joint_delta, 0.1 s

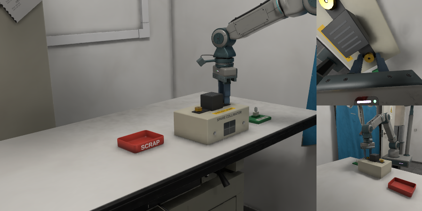R joints 15 32 14 84 -8 65 126, 620 -56 113, -1 0 -100, 81 -59 0, 35. Torso joints 398. Camera -75 1117 431, 64 -73 -24, -76 -65 -4

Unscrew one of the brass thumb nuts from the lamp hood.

R496500492498505500555480
